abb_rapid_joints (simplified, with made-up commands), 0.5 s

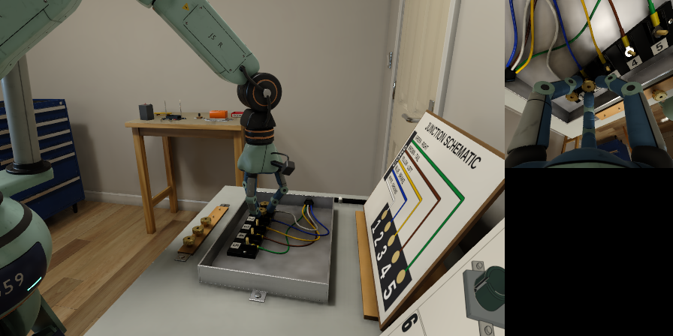R joints -30 40 92 -5 43 -168, 462 278 40, 0 0 -100, -93 -36 0, 23, tips 0 -20 147, 17 10 146, -17 10 146. Torso joints 290. Base. Camera 622 -348 343, -26 91 -31, 96 26 -3
MoveAbsJ [-30.0,39.7,91.6,-4.7,42.8,-167.6], v10, fine, tool0;
g_MoveTo 23.3;
Set_thumb [0.0,-19.8,146.7];
Set_index [16.8,10.2,146.5];
Set_middle [-17.0,9.7,146.2];
Set_torso [290.4];
Set_base [0.0,0.0,0.0];

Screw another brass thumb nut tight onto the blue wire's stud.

MoveAbsJ [-30.0,39.7,91.7,-4.7,42.8,-167.5], v10, fine, tool0;
g_MoveTo 3.5;
Set_thumb [0.0,-10.4,144.5];
Set_index [8.0,4.7,143.4];
Set_middle [-8.4,5.3,143.7];
